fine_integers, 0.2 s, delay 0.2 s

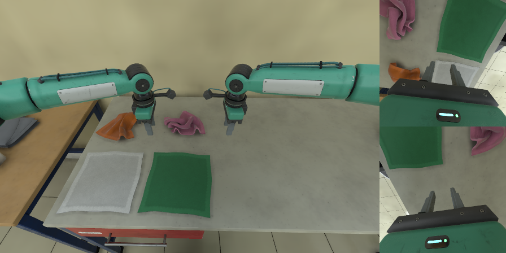R 587 -148 1008, 0 0 -100, 100 1 0, 40. L 586 150 1009, 0 -1 -100, -100 0 0, 40. Base. Head 0 46. Camera 136 2 1480, 69 0 -72, 0 -100 0
58675,-14761,100824,22124,22285,15,3973,58579,14971,100928,22139,-22196,64,4039,0,0,0,-14,7989

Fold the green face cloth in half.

58752,-14848,100758,22141,22299,26,3973,58656,14890,100891,22143,-22199,38,4039,-536,3921,-1,-15,7991
